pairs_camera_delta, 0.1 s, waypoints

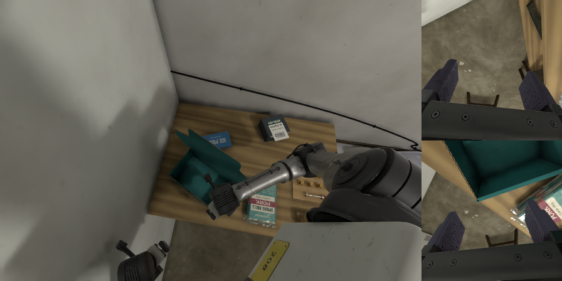R 42 248 716, 0 41 91, 73 -62 28, 93. L -195 413 646, 0 41 91, 66 -69 31, 94. Base. Head -49 66. Camera 917, 0 -41 -91

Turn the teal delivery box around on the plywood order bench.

R: position x=+1 y=+1 z=+4 rotation rx=+0.0 ry=+3.7 rz=+8.2 grip=-39 | L: position x=+0 y=+0 z=+0 | base forward=+0 left=-1 turn_left=+0.0 | head pan=+0.5 tilt=+0.0
